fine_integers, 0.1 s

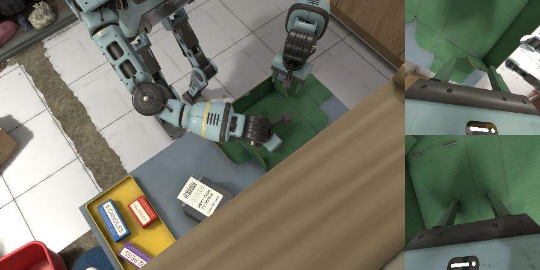R 643 -29 798, 1 42 -91, 100 -4 0, 70. L 554 108 880, -2 0 -100, -95 -32 1, 74. Base. Camera 914 -464 1914, -35 22 -91, 63 77 -6
64271,-2873,79768,-20173,-19463,-4442,6969,55404,10819,88006,25400,-18323,-187,7361,0,0,0

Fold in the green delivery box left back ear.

64224,-2930,78392,-20194,-19418,-4185,7027,59020,11826,87806,27752,-14481,-163,7961,-2,5,3
